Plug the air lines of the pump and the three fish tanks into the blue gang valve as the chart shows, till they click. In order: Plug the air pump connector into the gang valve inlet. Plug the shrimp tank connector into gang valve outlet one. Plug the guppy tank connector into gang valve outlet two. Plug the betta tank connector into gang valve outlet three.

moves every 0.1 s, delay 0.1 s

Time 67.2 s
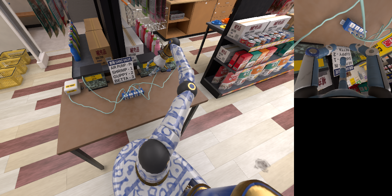C550 R511634426447585498421450464040t500472647i524514646m476514647e551603350

done
